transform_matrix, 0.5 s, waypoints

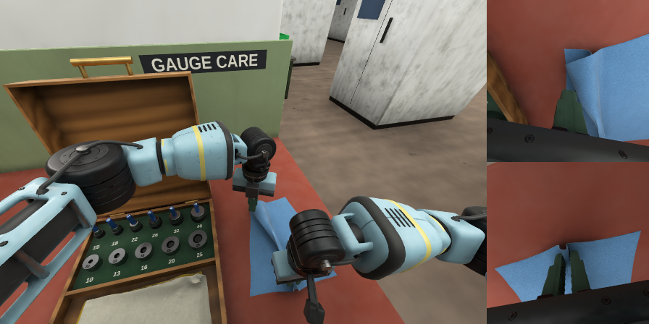R 313 -119 22, 0 -1 -100, -15 99 -1, 10. L 492 -28 61, -14 2 -99, -20 -98 0, 0. Base. Head 0 41. Camera 175 0 517, 75 0 -66, 0 -100 0
right matrix: -0.989 -0.145 -0.003 0.313 -0.145 0.989 -0.007 -0.119 0.004 -0.007 -1.000 0.022; gripper: 0.010
left matrix: 0.970 -0.203 -0.136 0.492 -0.202 -0.979 0.023 -0.028 -0.137 0.005 -0.990 0.061; gripper: 0.000
base: 0.000 0.000 0.000
head: -0.001 0.720

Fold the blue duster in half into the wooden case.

right matrix: -0.989 -0.146 -0.004 0.313 -0.146 0.989 -0.007 -0.119 0.005 -0.007 -1.000 0.022; gripper: 0.006
left matrix: 0.937 -0.308 -0.163 0.471 -0.305 -0.951 0.047 -0.026 -0.169 0.006 -0.986 0.025
head: 0.001 0.720
